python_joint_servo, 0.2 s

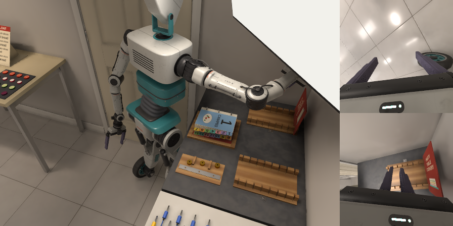R joints 69 84 -54 77 -68 87 -13, 472 -502 1060, 34 41 -85, 20 -91 -37, 22. L joints -24 20 -50 31 36 -16 -71, -181 325 393, -34 0 -94, 94 3 -34, 128. Torso joints 387. Base. Camera -708 -927 1860, 49 56 -67, 74 -67 -2
right.servo_j([1.210, 1.467, -0.944, 1.349, -1.191, 1.515, -0.228])
right.gripper.move(0.022)
left.servo_j([-0.414, 0.350, -0.881, 0.542, 0.635, -0.283, -1.242])
left.gripper.move(0.128)
torso.move(0.387)
base.move(0.000, 0.000, 0.000)

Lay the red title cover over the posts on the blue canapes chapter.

right.servo_j([1.312, 1.328, -0.919, 1.220, -1.422, 1.652, -0.316])
left.servo_j([-0.414, 0.349, -0.880, 0.542, 0.633, -0.282, -1.241])
